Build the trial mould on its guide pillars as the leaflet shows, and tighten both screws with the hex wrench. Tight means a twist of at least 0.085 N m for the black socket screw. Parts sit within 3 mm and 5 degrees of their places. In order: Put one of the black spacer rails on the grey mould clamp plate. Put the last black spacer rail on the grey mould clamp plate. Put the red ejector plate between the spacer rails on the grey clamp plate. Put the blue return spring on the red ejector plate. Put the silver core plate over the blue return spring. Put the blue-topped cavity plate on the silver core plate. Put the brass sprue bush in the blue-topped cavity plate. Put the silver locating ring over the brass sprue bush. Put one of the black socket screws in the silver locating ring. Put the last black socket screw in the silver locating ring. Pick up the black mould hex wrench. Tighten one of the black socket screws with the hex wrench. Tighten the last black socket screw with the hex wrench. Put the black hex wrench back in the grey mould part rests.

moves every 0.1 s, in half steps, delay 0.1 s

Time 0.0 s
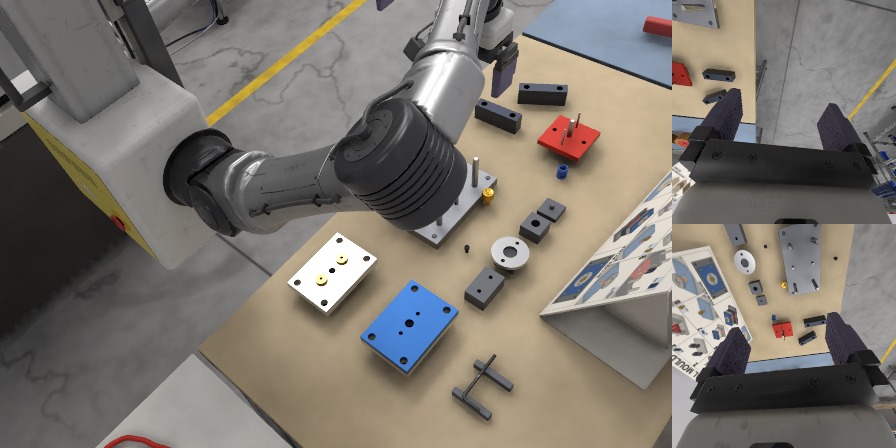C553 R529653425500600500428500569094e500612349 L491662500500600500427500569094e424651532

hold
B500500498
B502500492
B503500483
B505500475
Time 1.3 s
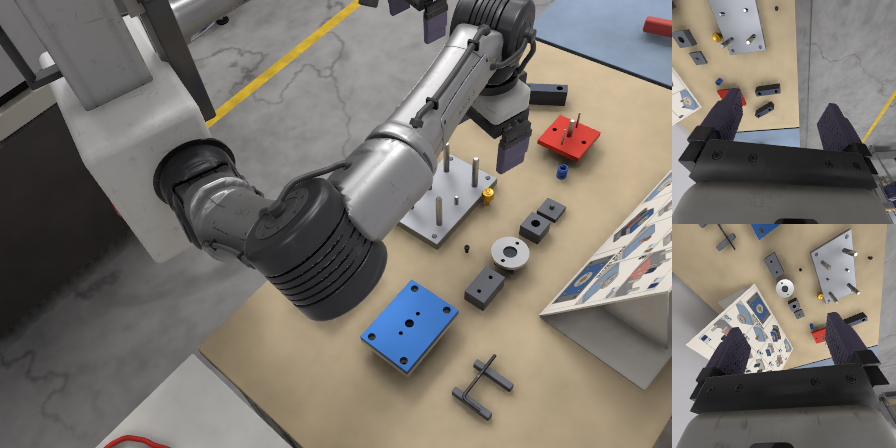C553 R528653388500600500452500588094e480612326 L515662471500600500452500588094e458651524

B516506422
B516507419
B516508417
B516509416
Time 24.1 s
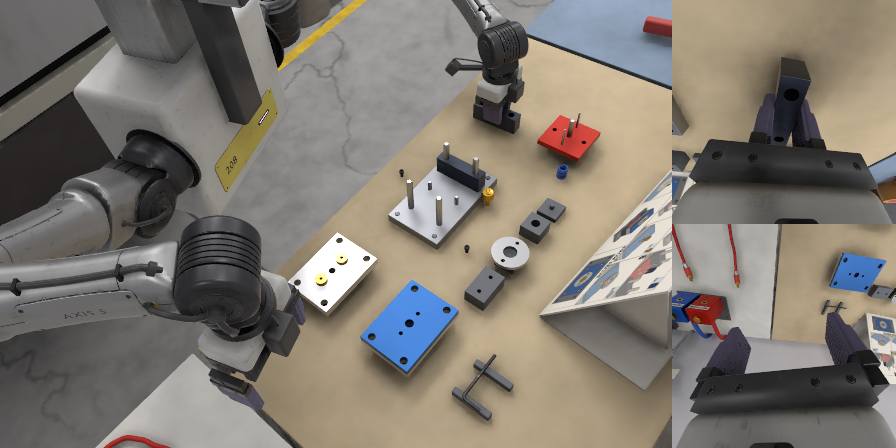C553 R459653319500600500541500591094e378612321 L553734487500600500563499577024e520673559

L451406426e529468463
L440406409500502500500e539468446
L431414402500504500500e544470430
L429426402e545472418
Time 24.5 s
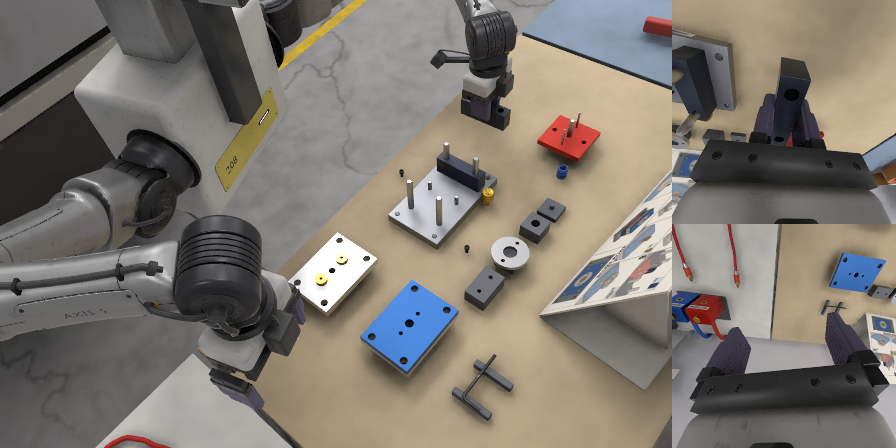C553 R460653319500600500541500591094e378612321 L543718473500600501564499577024e525668552

L429450402e544478408
L429472400498502500500e541484398
L429490400498504500500e534488392
L429500400e530490385
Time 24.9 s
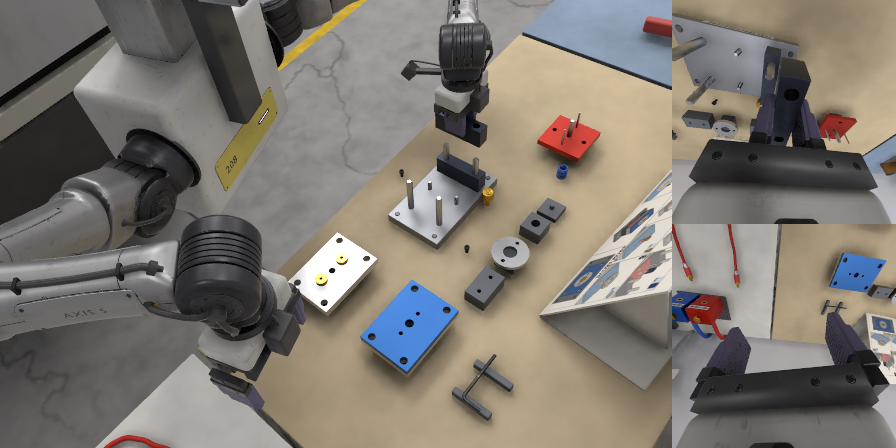C553 R460653319500600500541500591094e378611321 L528708452501600501566499575024e534663533

L433502408500502500500
L440498415
L454504436
L470500459498502500500
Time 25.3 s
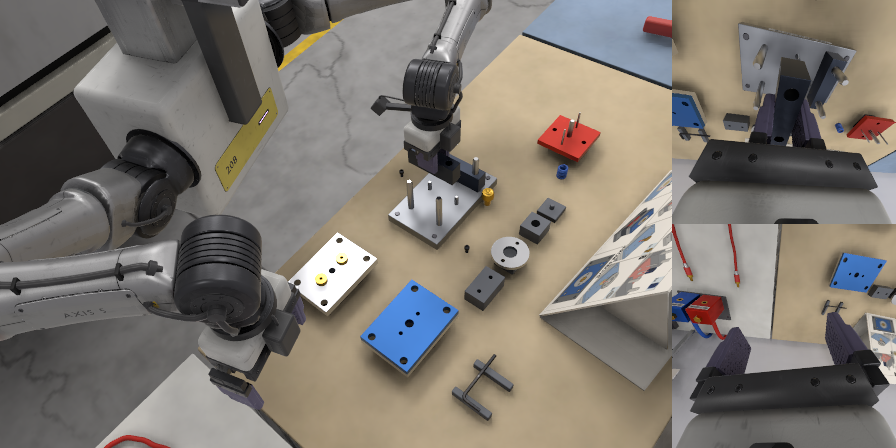C553 R460653319500600500541500591094e378612321 L512709431501600501567499574024e540662506

L486498481
hold
hold
hold
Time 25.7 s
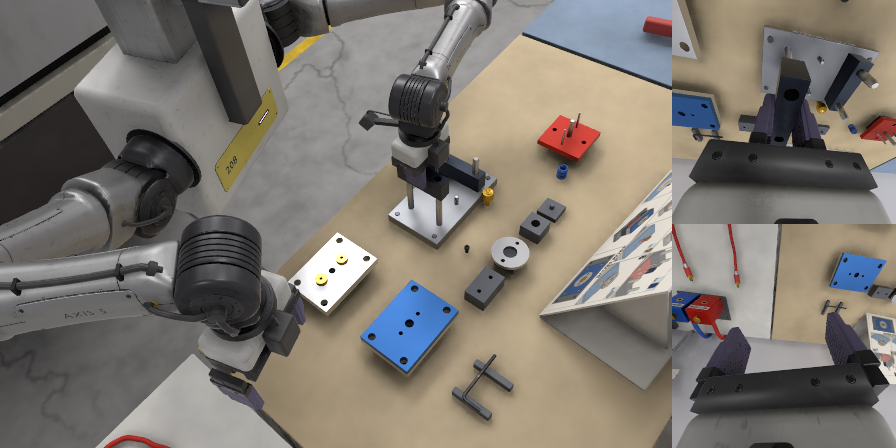C553 R460653319500600500541500591094e378612321 L510709427501600500568500574024e540663503

hold
L500500500
L502506500
L502510498
L500512498500500502500
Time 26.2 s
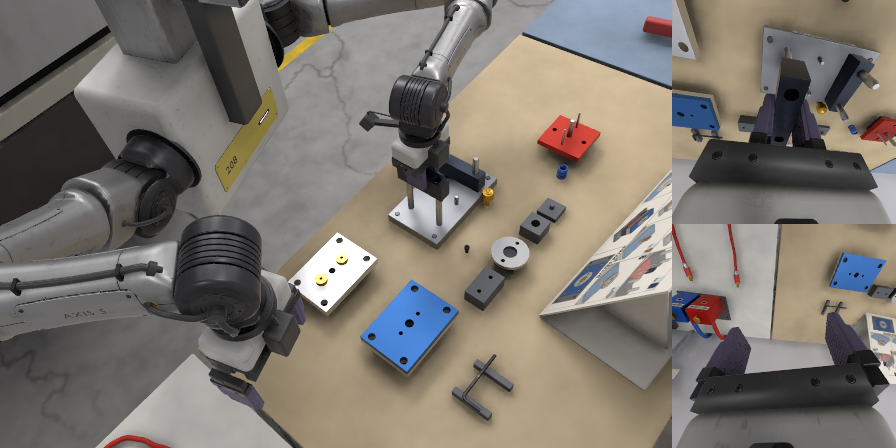C553 R460653319500600500541500591094e378612321 L510710427501600500568500574024e540663503

L500514500
L502518500
L502528500
L500542500
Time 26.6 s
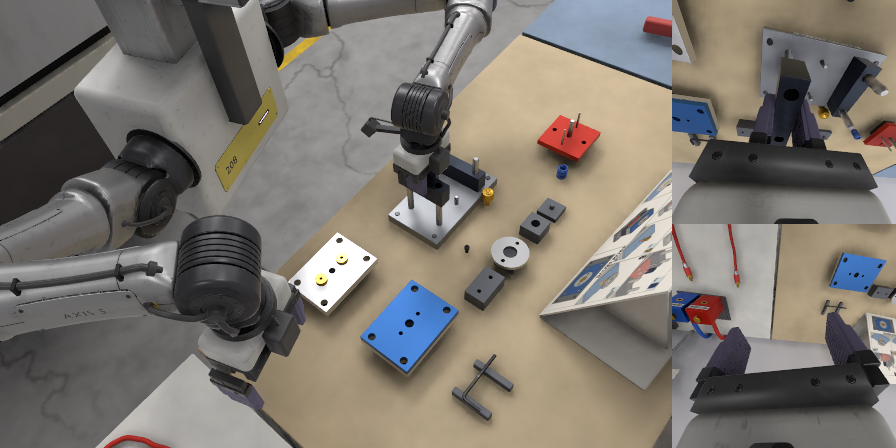C553 R460653319500600500541500591094e378612321 L510714427500600500568500574024e540666503

L500552500
L500552500e497526494
L500546500e497522494
L500538500e498522496
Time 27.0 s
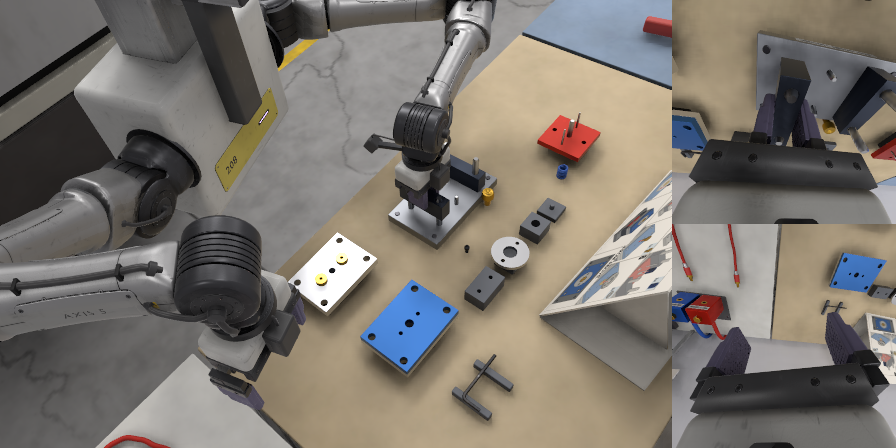C553 R459653319500600500541500591094e378612321 L510725427500600500568500574024e540672502

L500526500e498518498
L500516500e500506500
L500506500
hold
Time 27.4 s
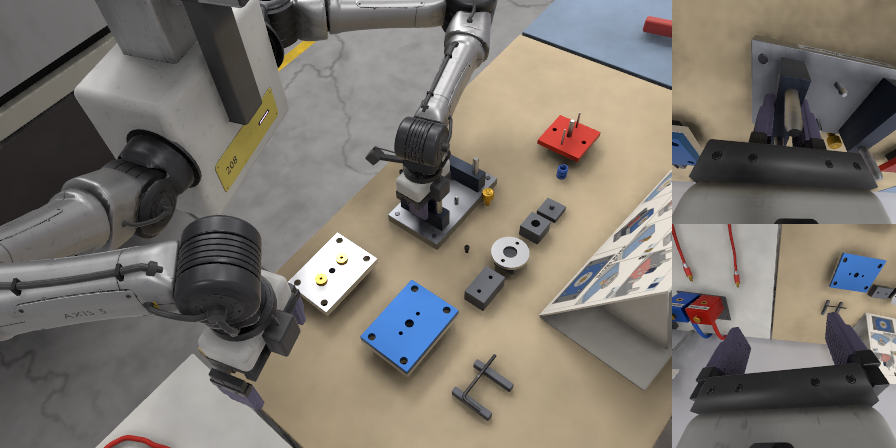C553 R460653319500600500541500591094e378612321 L510732427500600500568500574024e539676502

hold
hold
L500496500
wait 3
L500500500500500500514
L500500500500500500512
hold
hold
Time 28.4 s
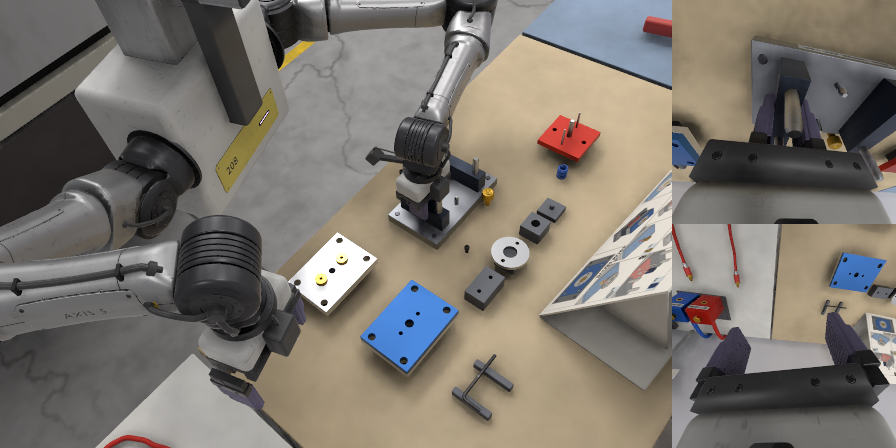C553 R460653319500600500541500591094e378612321 L510732427500600500568500574024e539676502

hold
hold
L500496500
L500490500
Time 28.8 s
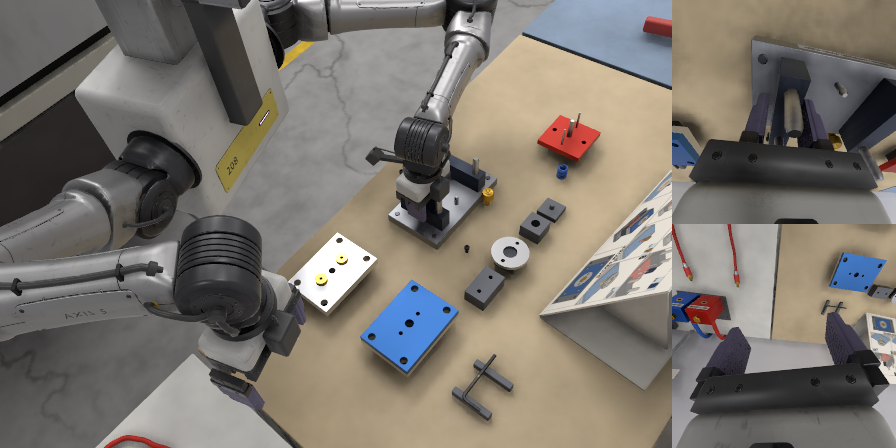C553 R460653319500600500541500591094e378612321 L510732427500600500568500574036e539676502

L500474500
L500448500
L502430502500500500494
L506432503500502500500
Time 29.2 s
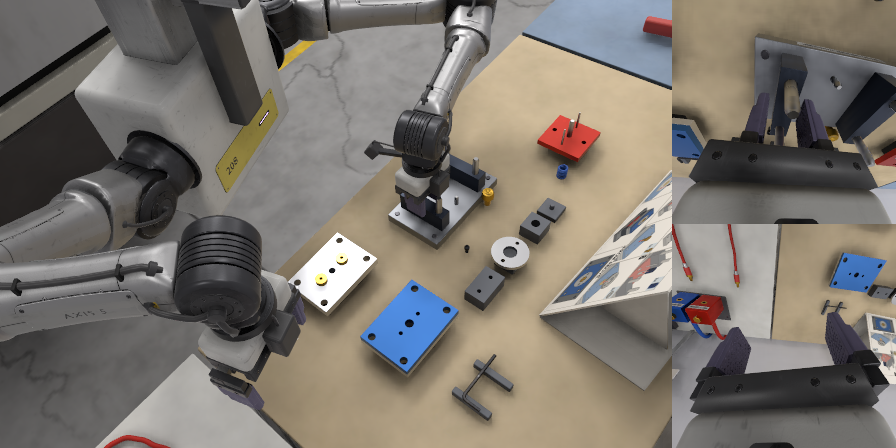C553 R460653319500600500541500591094e378612321 L510726427500600500568500574036e540672502

L517444507502510500500
L536464517502522500504
L561482531500536500500
L586496544500550500500
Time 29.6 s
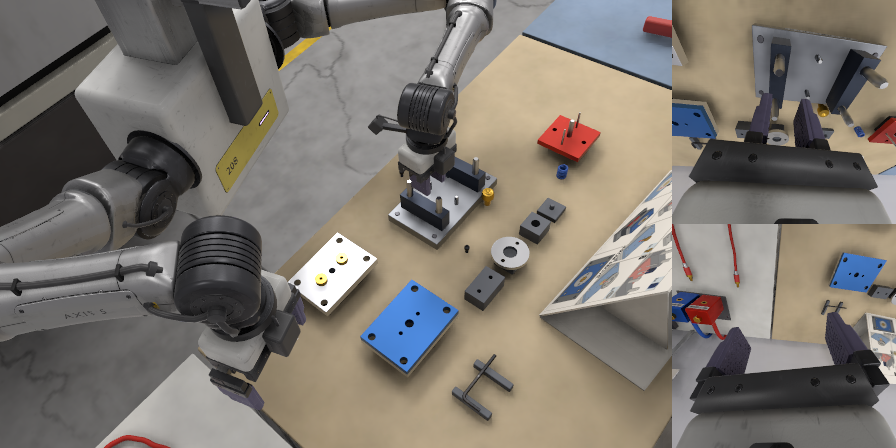C553 R460653319500600500541500591094e378612321 L514714428500600500574500568030e540666506

L601500551500558500500e491494573
Re500500500 L607504553500562500500
L609506552500566500500
L607506553500566498500
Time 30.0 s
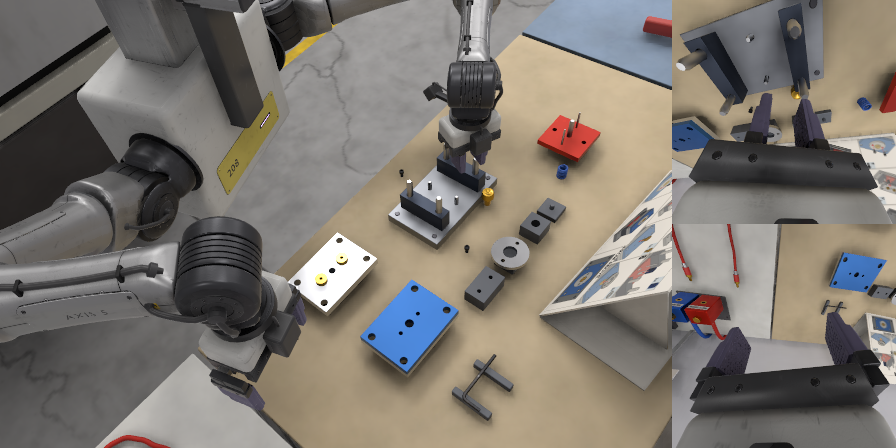C553 R460653319500600500541500591094e378613321 L534714439499600500594500533030e538665520

L607512553500564498500
L607510555500564498500
L609510554500566500500
L609508552500566500500
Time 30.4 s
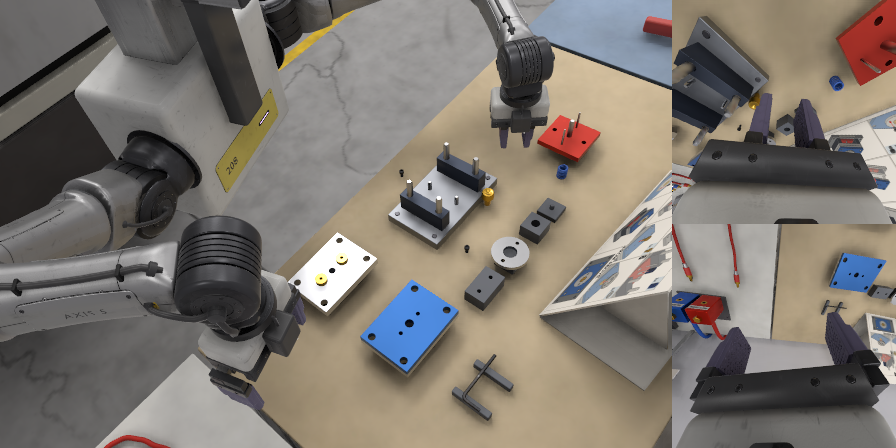C553 R460653319500600500541500591094e378612321 L557716451500600500599500485030e536666529

L603508549500562498500
L590510544500554498500
L574510535500544498500
L546508522500528498500
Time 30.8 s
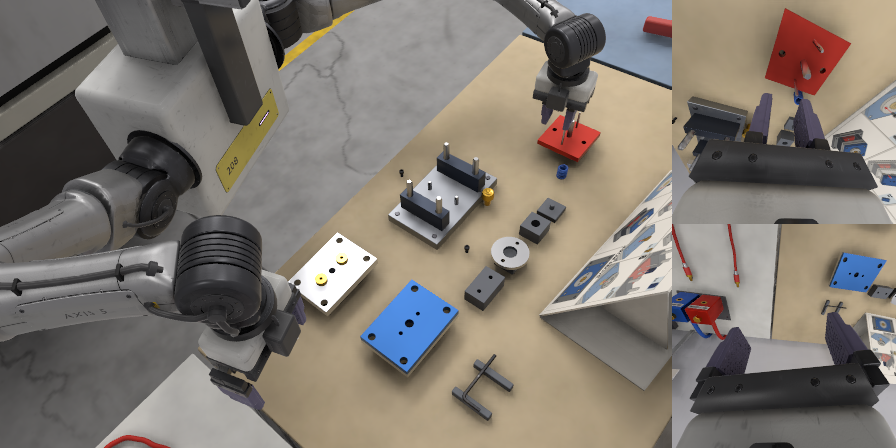C553 R460653319500600500541500591094e378612321 L579717462499600500583501444030e535668530

L523504510500516498500
L508502501
hold
hold
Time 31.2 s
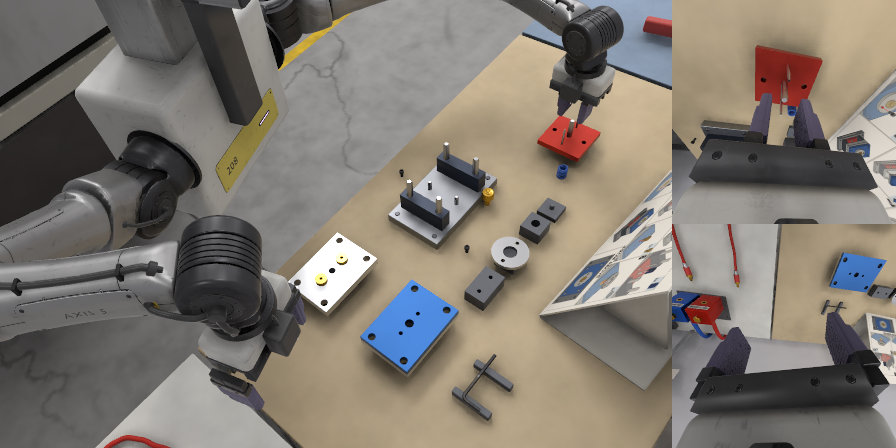C553 R460653319500600500541500591094e378612321 L586718465500600500574500432030e536669529

hold
L500510500
L500520500
L500534500e503508494
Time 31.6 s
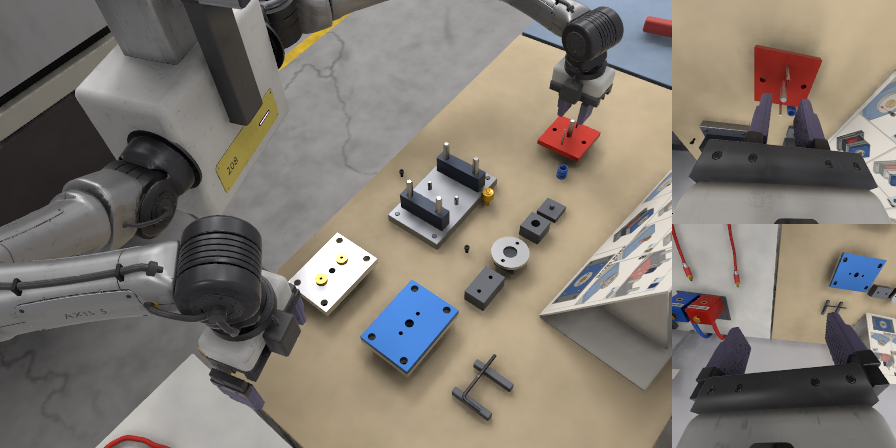C553 R460653319500600500541500591094e378612321 L586719465500600500574500432030e536669529

L500544500
L500542500
L500534500
L500522500
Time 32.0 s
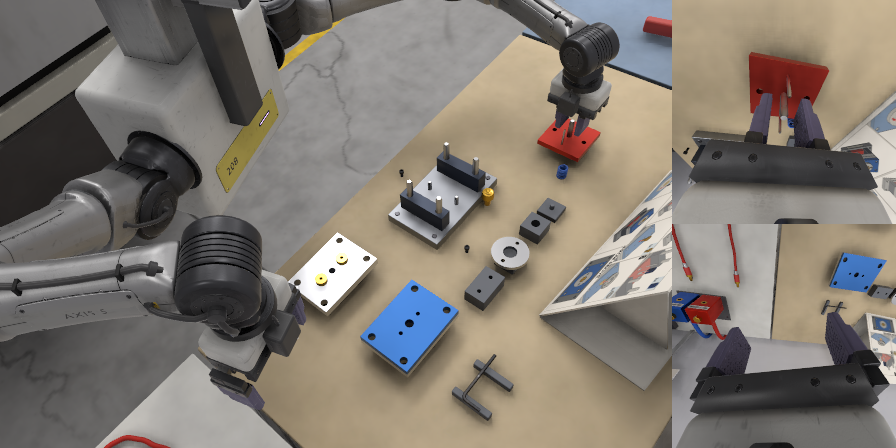C553 R460653319500600500541500591094e378612321 L586727465500600500574500432030e536672529

L500510500
hold
hold
L500500500500500500496
hold
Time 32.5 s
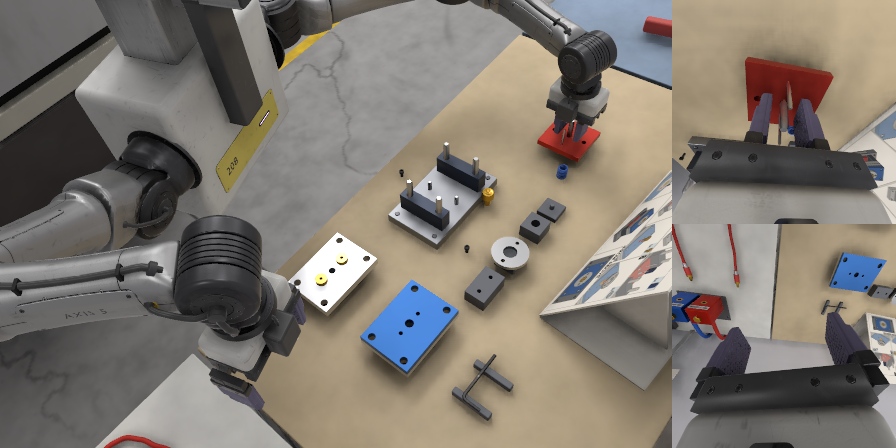C553 R460653319500600500541500591094e378612321 L586730465500600500574500432030e536673529

hold
hold
L500500500500500500496
hold
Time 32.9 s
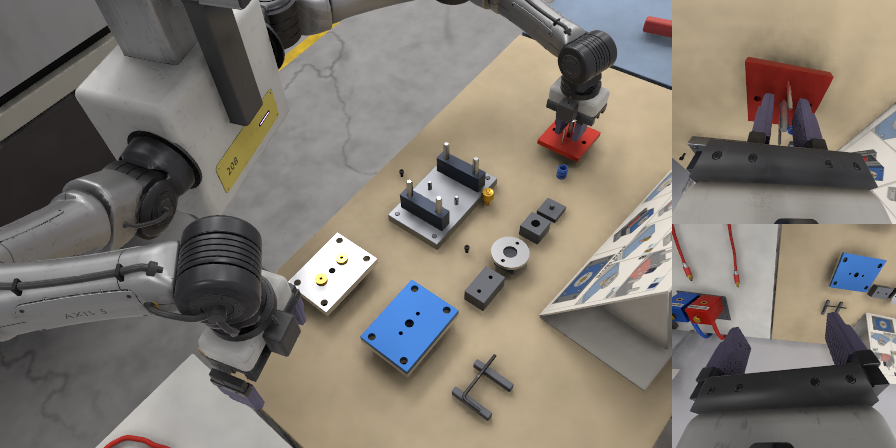C553 R460653319500600500541500591094e378612321 L586730465500600500574500432022e536673529

L500500500500500500496
hold
L500500500500500500496
hold
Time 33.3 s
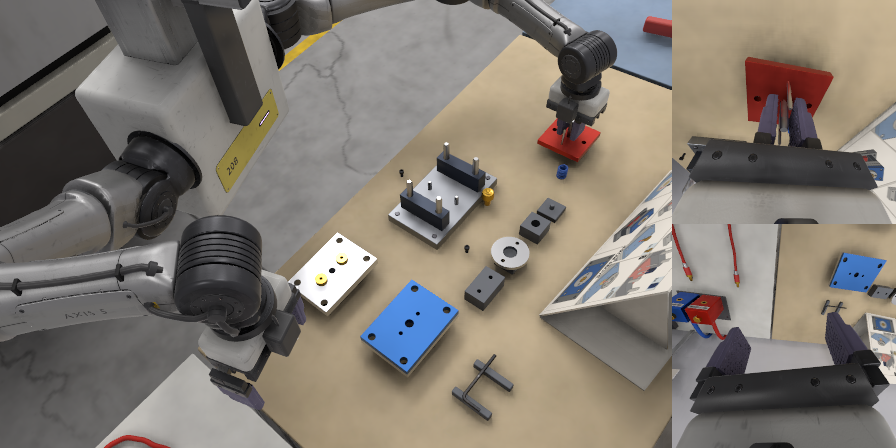C553 R460653319500600500541500591094e378612321 L586730465500600500574500432014e536673529

L500500500500500500496
hold
L500500500500500500497
hold
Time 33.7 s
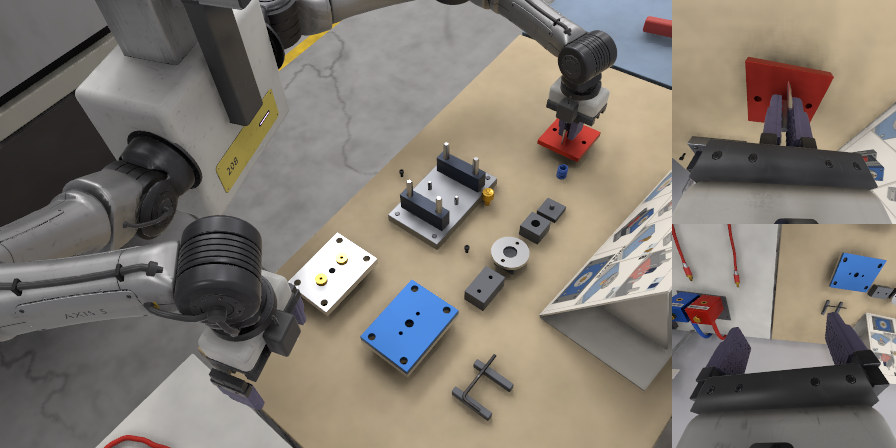C553 R460653319500600500541500591094e378612321 L586730465500600500574500432010e536673529

hold
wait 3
L500492500
L496480498
L479460492500500500500
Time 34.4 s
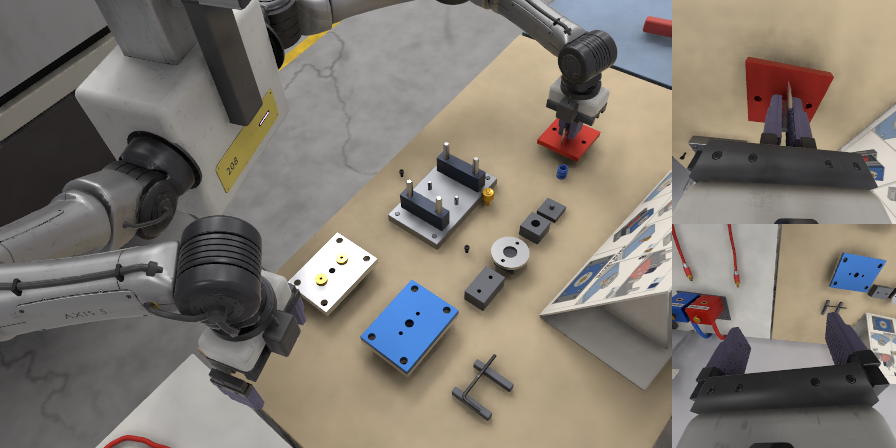C553 R459653319500600500541500591094e378612321 L585729465500600500574500432010e536673529

L460442484
L431430470
Re500498500 L408428460e497464512
L394436455e498464504
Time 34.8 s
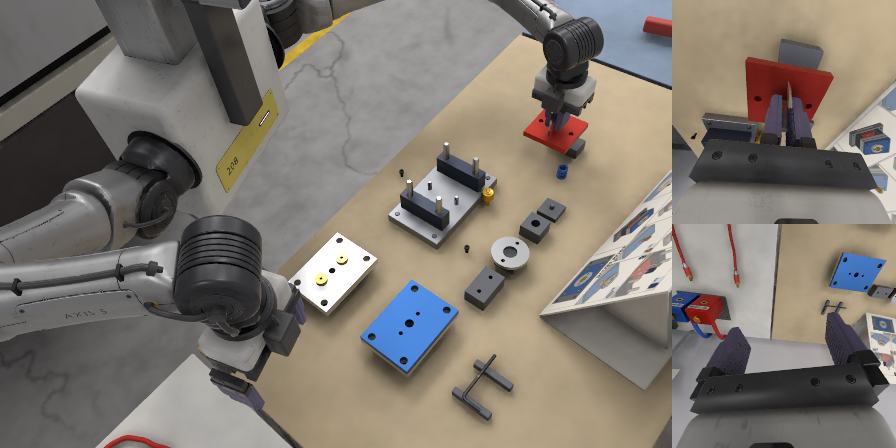C553 R460653319500600500541500591094e378612321 L574717460500600500574500432010e535669531

L390446456
L387466454
L387482454
L387492452
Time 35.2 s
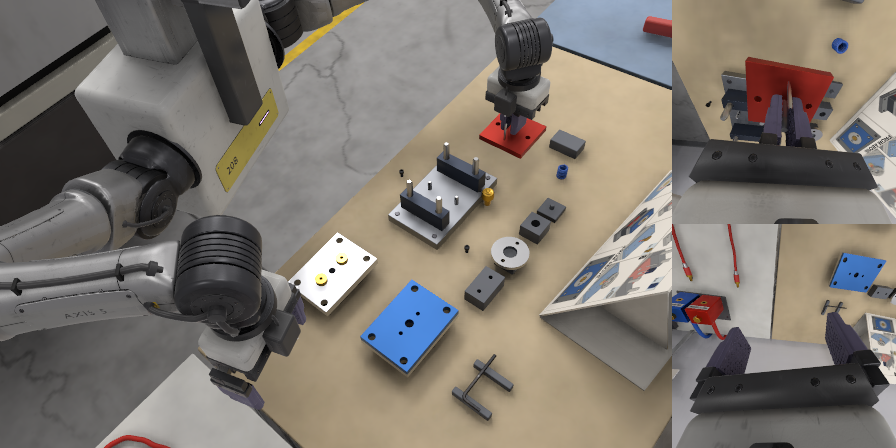C553 R460653319500600500541500591094e378612321 L548708449500600500574500432010e535663530

L387496454e511492461
L394498457e510488455
L406500462
L431512470
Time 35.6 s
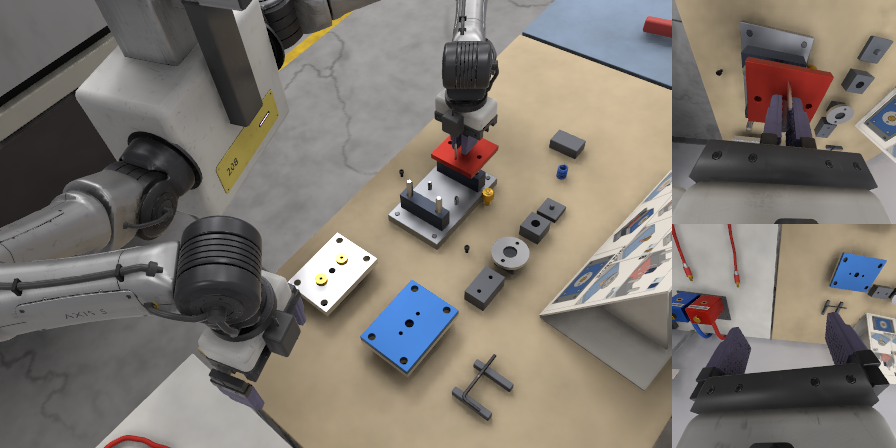C553 R460653319500600500541500591094e378612321 L528708441501600500574500432010e537662523

L458524480
L479542490
L494550499
L498536500
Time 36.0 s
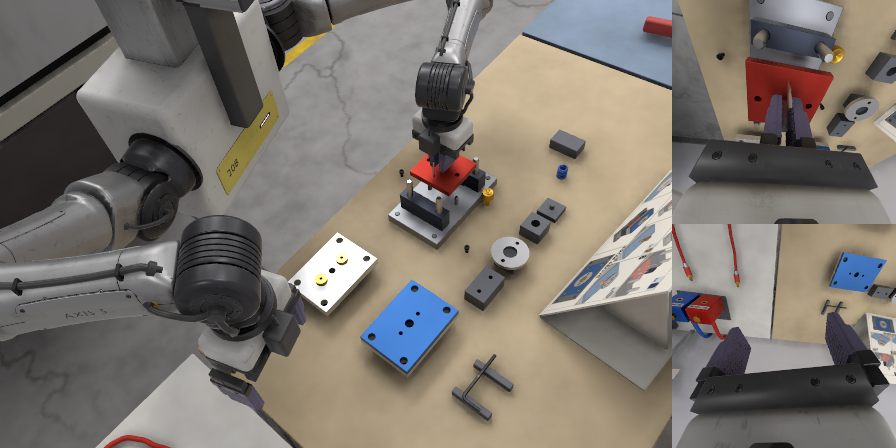C553 R460653319500600500541500591094e378613322 L520715437500600500574500432010e539664517

L500516500
hold
hold
hold
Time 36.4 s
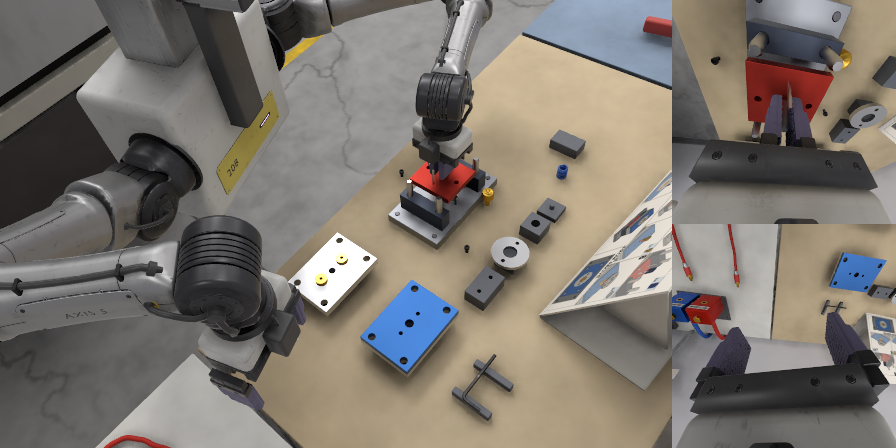C553 R460653319500600500541500591094e378613322 L520718437500600500574500432010e539668517

Re500490496 L502506500
L502516500
L500528498
L500534498
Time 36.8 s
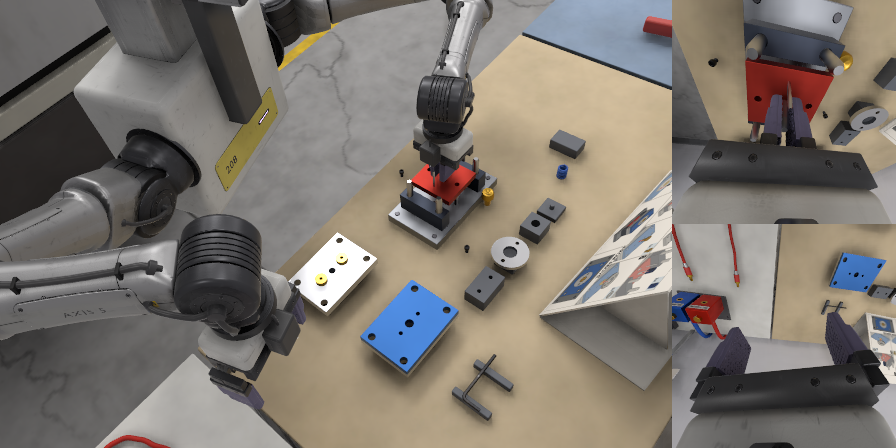C553 R460653319500600500541500591094e378611321 L520721437500600500574500432010e539667517

L500526500
L502520500
L502514500
L500514500
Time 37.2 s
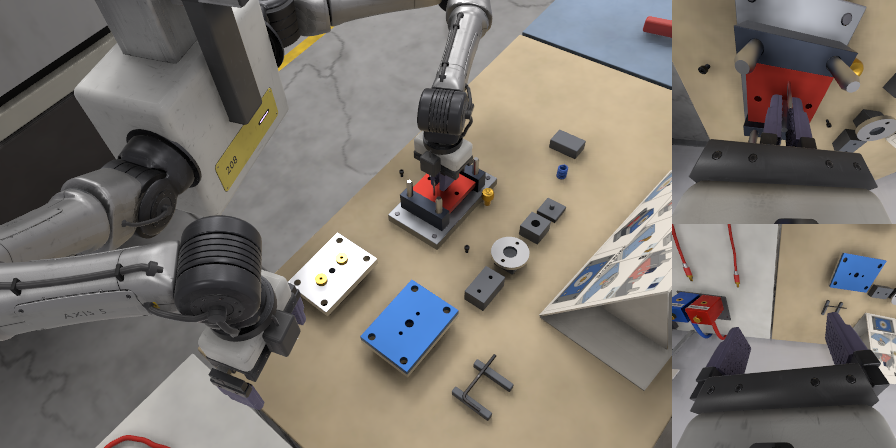C553 R460653319500600500541500591094e378612321 L520727437500600500574500432010e539672516

L500516500
L500514500
L500512500
L500512500
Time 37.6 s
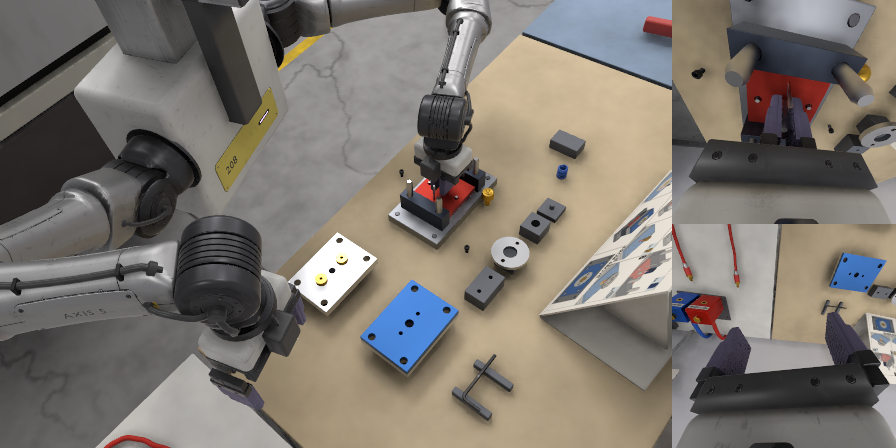C553 R460653319500600500541500591094e378612321 L520731437500600500574500432010e538674516

L500508500
L500504500
hold
hold
L500498500
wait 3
L500500500500500500512
hold
hold
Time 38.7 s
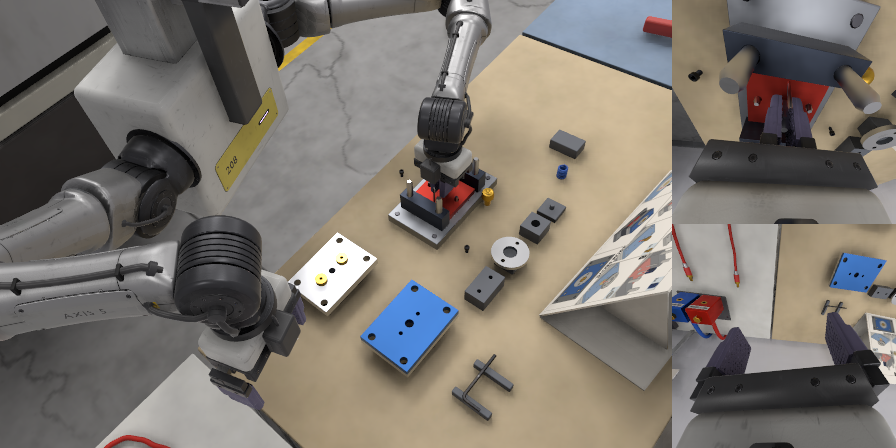C553 R460653319500600500541500591094e378612321 L520731437500600500574500432010e538674516

hold
hold
hold
L500498500
L500490500
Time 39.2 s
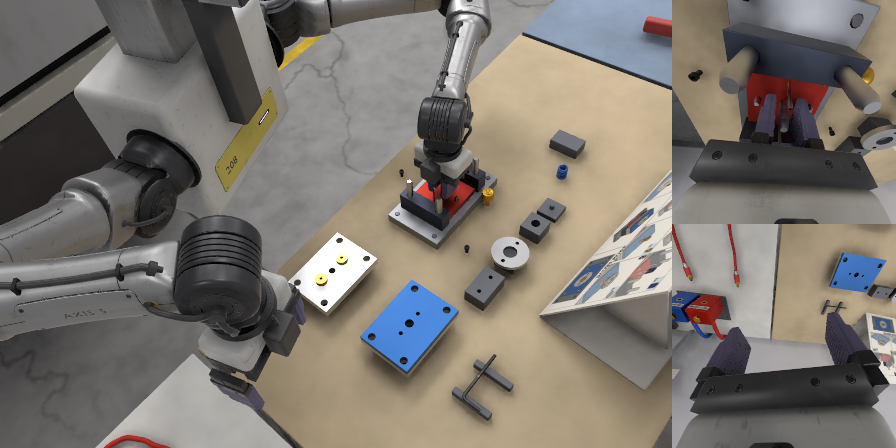C553 R460653319500600500541500591094e378612321 L520731437500600500574500432022e538674516

L502476500500502500516
L502456500
L510440501
L529434505
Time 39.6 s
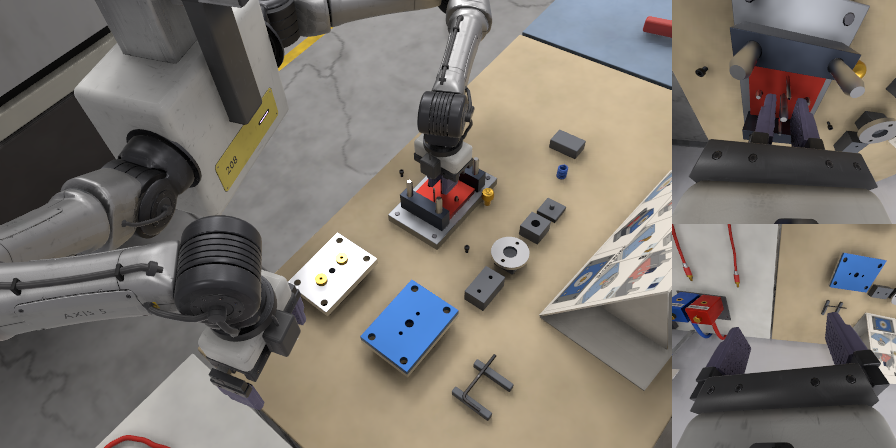C553 R460653319500600500541500591094e378612321 L520724437500600500573500432026e539670517

L555442509
L585460512
L606480514
L614496518e496496520
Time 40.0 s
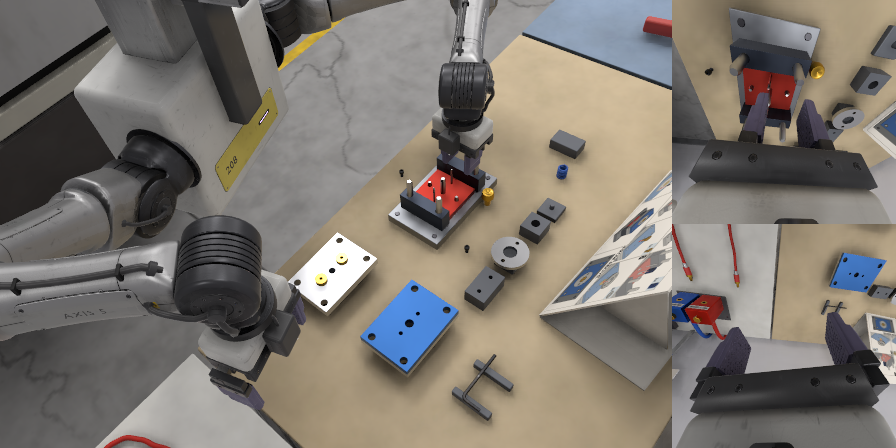C553 R460653319500600500541500591094e378612321 L534714439500600500573500432038e538666521

L618512519e499502508
L620528517e500512500
L616546518e503518488
L610558516
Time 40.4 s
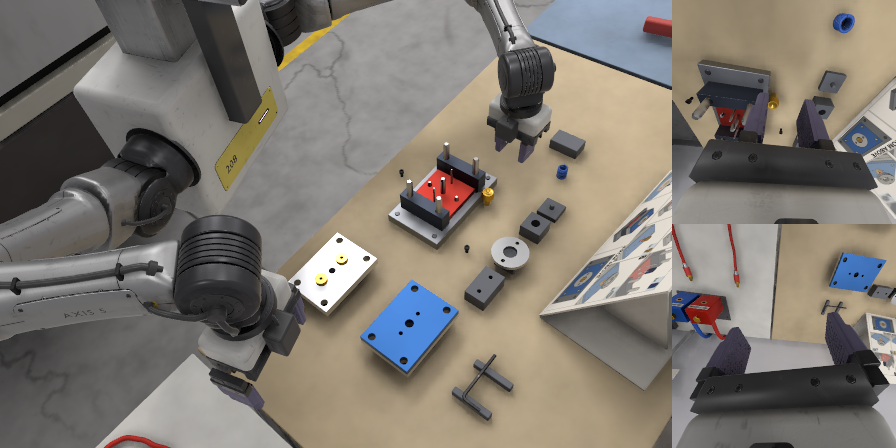C553 R460653319500600500541500591094e378611321 L557716443499600500573500432038e538666522

L598560515
L573554511
L545544506
L520526502
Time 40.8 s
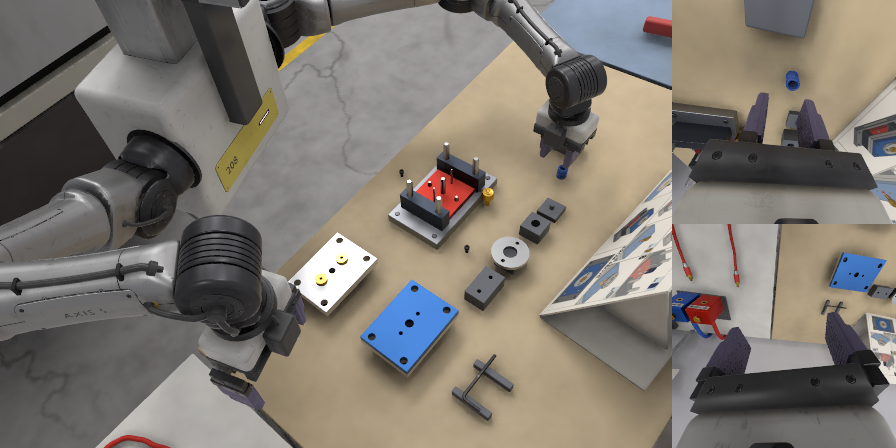C553 R460653319500600500541500591094e378612321 L577728446499600500573501432038e538672517

L506514499
hold
L498502500500498500500
hold
